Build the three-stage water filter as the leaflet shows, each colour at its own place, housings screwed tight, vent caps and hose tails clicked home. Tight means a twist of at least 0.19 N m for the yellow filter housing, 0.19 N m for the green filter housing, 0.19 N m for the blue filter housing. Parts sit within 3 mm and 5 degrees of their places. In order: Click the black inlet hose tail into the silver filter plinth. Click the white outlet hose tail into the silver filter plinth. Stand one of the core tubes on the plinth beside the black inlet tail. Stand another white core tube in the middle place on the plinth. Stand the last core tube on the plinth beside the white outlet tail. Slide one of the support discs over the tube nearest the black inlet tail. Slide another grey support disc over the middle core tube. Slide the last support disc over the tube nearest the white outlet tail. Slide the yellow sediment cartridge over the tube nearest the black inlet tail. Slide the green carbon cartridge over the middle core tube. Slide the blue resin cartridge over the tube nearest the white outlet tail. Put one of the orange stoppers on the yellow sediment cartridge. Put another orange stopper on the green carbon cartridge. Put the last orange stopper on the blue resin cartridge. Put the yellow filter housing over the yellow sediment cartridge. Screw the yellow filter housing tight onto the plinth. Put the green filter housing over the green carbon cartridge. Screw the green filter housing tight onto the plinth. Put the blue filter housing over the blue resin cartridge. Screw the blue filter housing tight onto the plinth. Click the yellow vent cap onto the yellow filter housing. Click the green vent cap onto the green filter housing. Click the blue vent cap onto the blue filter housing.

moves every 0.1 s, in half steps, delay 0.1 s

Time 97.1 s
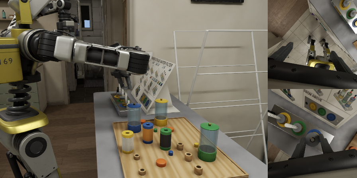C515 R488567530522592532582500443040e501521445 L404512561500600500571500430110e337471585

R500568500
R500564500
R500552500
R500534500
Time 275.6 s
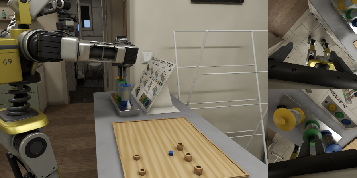C515 R482561550501600501589500455015e492516479 L403512561500600500571500430110e337470584

hold
R500518498
R500508498
R500502498
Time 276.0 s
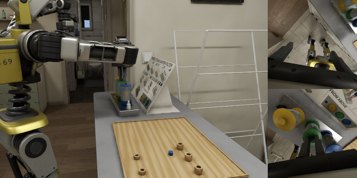C515 R482562550501600501589500455015e492517479 L404512561500600500571500430110e337470584

R500498500
R500496500
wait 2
R500498500500500500513
R500500500
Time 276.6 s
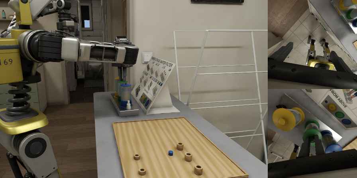C515 R482561550500600500589500455015e492516479 L404512561500600500571500430110e337470584

hold
hold
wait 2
R500484498
R500466496
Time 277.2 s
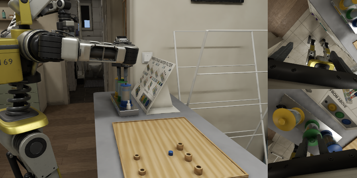C515 R482561550500600500589500455028e492516480 L404512561500600500571500430110e337470584

R505456484500504500500
R512458467500510500504e518476471
R522474441500520500500e530472440
R530494418500526500500e536482416
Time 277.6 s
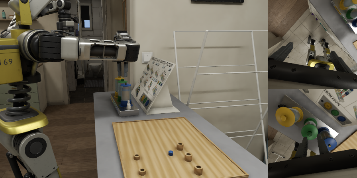C515 R483553547500600500588500452032e494512477 L404512561500600500571500430110e337471584

R533506404500530502500e533500402
R533510398498530502500
R535512400498530500500
R535516400500530500500
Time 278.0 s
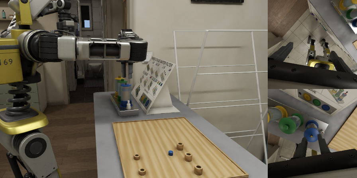C515 R490553527500600500575500434032e501511457 L404512561500600500571500430110e337470584

R535522400500530500500
R535528402500530500500
R533530404498530500500
R533530404498530500500
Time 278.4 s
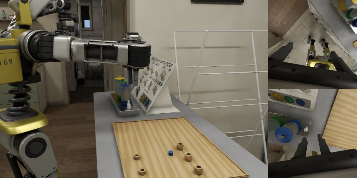C515 R498558505500600501558500419032e502513434 L404512561500600500571500430110e337470584

R535530404500530500500
R535530402500530502500
R533530402500530502500
R533530404500530500500
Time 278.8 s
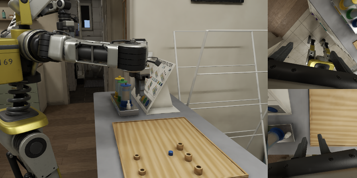C515 R506564484500600500538500408032e496513412 L404512561500600500571500430110e337470584

R533530404498530500500
R535530404498530500500
R535530402500530500500
R533530402500528500500
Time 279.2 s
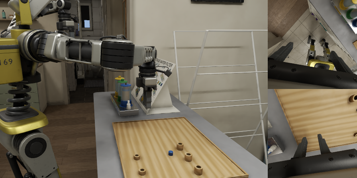C515 R512570466500600500519500402032e487509396 L404512561500600500571500430110e337470584

R533530404500528500500
R535530404500530500500
R535530404500530500500
R533530404498528500500
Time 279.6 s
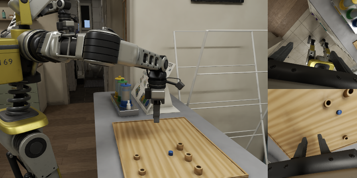C515 R521578442500600500493500400032e478504387 L404512561500600500571500430110e337470584

R532532406498524500500
R530536412500516498500
R522536435500508498500
R513534461
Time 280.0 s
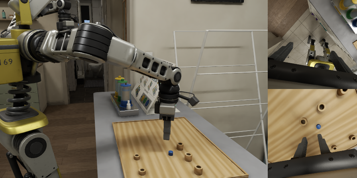C515 R528585421500600500476500403032e474501384 L404512561500600500571500430110e337470584

R505522484
R502508496
hold
hold
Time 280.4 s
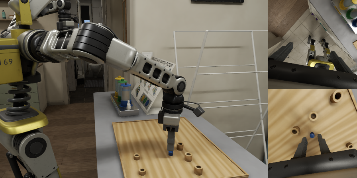C515 R530590416500600500475500403032e474502384 L404512561500600500571500430110e337470584

R500516502
R500534502
R500534500
R500524500
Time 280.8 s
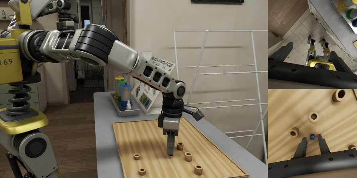C515 R530594416500600500475500403032e476503385 L404512561500600500571500430110e337470584

R500512500
hold
hold
R500500500500500500468
hold
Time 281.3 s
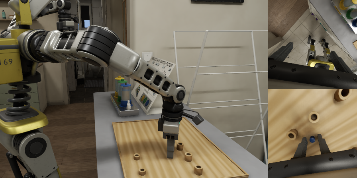C515 R530597416500600500475500403032e477503386 L404512561500600500571500430110e337470584

hold
hold
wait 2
R500470500
R500442504e481490485
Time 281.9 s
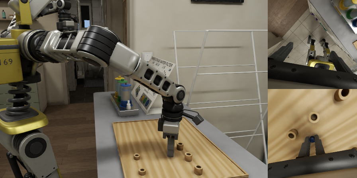C515 R530597416500600500475500403015e477503386 L404512561500600500571500430110e337470584

R493436522500494500500e481496485
R483444545500484502500
R473454568500476502500
R468464588500472500500
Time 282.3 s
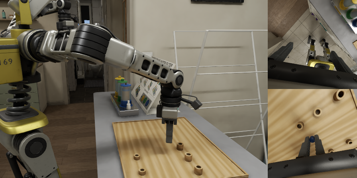C515 R528584421500600500481500402015e473502383 L404512561500600500571500430110e337470584

R465470596500470500500
R465472596500468500500
R465472596500468500500
R465472598500468500500
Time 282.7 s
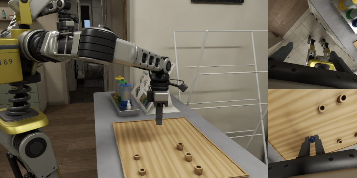C515 R521577441500600500503500400015e477504386 L404512561500600500571500430110e337470584

R465472598500468502500
R465472596502468502500
R463472596502468500500
R463472596500470500500
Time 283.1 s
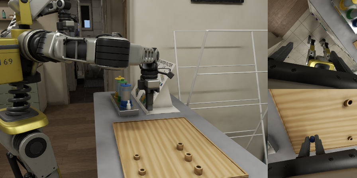C515 R513571462500600500527500404015e486509396 L404512561500600500571500430110e337470584

R465472598500470500500
R465472598500468500500e543514579
R465472596500468500500
R465472596500468500500
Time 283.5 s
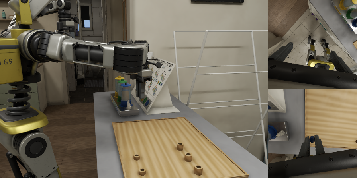C515 R505564483500600500549500413015e496513412 L404512561500600500571500430110e337470584

R465472596500468500500
R463472596500468500500
R463472596502470500500
R465474596502470500500
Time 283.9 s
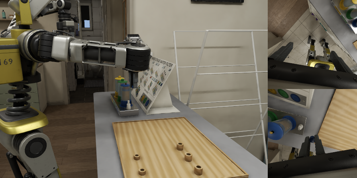C515 R497558504501600499569499428015e501515433 L404512561500600500571500430110e337470584

R466478592500474500500
R468486584500480500500
R478504563
R487516537
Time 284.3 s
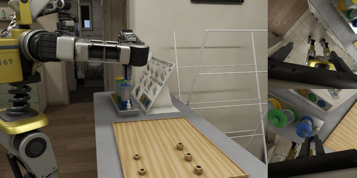C515 R489553524500600499582499442015e501514455 L404512561500600500571500430110e337470584

R495514516
hold
hold
hold
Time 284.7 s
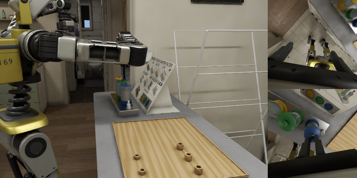C515 R487556529500600500582500443015e500515460 L404512561500600500571500430110e337470584

R500514500
R500526500
R502528500
R500520500
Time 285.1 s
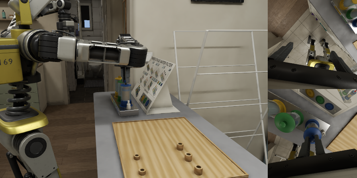C515 R487559529500600500582500443015e500516459 L404512561500600500571500430110e337470584

R500510500
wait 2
R500510500
R500516500
R500524500
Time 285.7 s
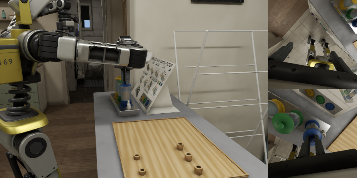C515 R488561529501600500582500443015e500517459 L404512561500600500571500430110e337470584

R500530500
R500532498
R500530498
hold
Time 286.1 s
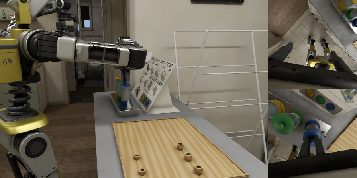C515 R488562529501600501582500443015e500518459 L403512561500600500571500430110e337470584

hold
R500518498e500500500
R500508498e500496502
R500502498e500498502
R500498498e500498502
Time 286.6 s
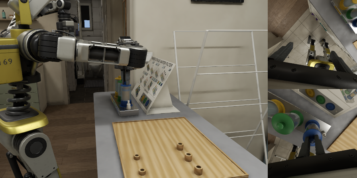C515 R488562529500600500582500443015e500517459 L404512561500600500571500430110e337470584

R500496498e500498502
Re500498502
hold
hold
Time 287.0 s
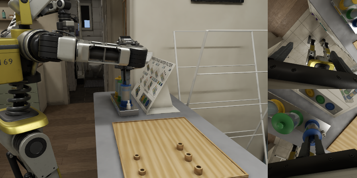C515 R488561529500600500582500443015e500517459 L404512561500600500571500430110e337470584

R500488500
R500480500
R500484500
hold
